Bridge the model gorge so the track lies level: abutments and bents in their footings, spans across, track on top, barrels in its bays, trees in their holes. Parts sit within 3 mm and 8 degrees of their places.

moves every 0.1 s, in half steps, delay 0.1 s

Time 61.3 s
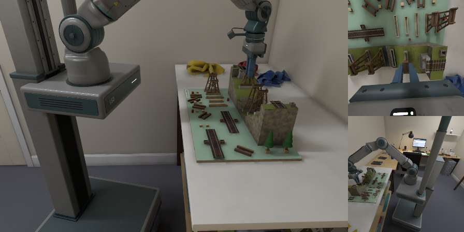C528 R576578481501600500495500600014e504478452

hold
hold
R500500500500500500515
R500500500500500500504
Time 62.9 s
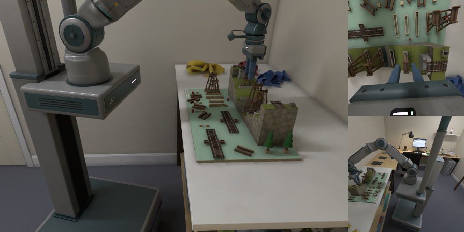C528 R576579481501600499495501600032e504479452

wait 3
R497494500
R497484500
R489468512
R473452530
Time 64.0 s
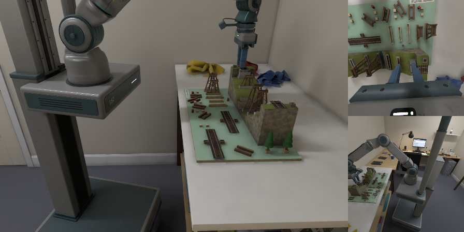C528 R565570494501600500495501600029e495468459

R414536585e485486538
R425558576
R446560554
R470544530
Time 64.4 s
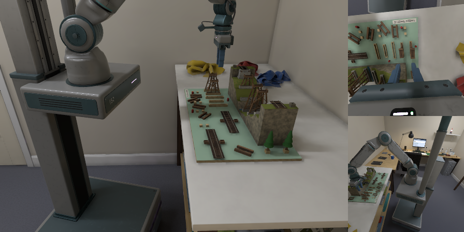C528 R548579511501600499495501600029e494467467

R489522509
R498508501
hold
hold
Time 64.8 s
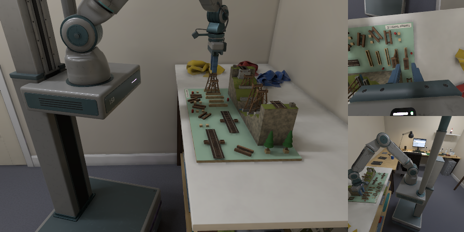C528 R546583513501600500496500600029e495468468

hold
R500500500
R500504500
R500514500
R500524500
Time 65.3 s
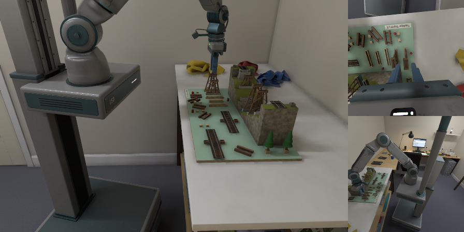C528 R546584513501600500495500600029e496468468

R500524500
R500518500
R500510500
hold
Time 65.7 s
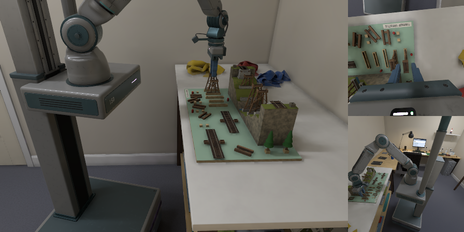C528 R546588513501600500495500600029e497470469

hold
R499498498502500499483
hold
R500500500500500500500
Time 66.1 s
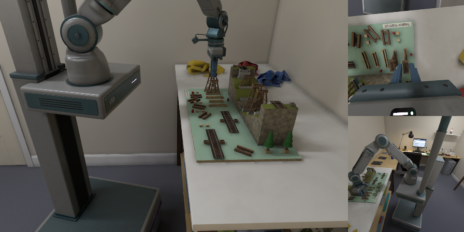C528 R546588513501600500495500600014e497470469

R500500500
hold
hold
hold
R500490500
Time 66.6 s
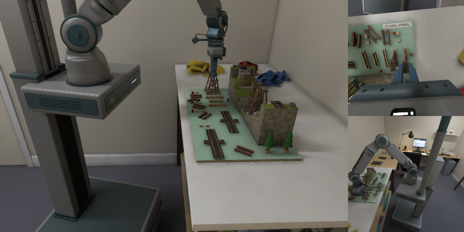C528 R546588513501600500495500600014e497470469

R500476500
R500446500
R500420500
R502400499
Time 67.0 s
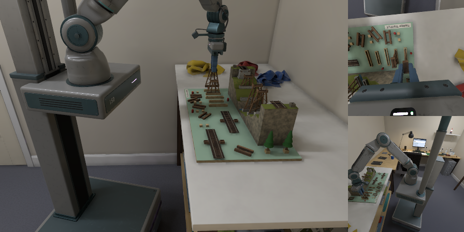C528 R546578513501600500495500600014e493465468

R503396495
R518396478
R533402455
R553424426
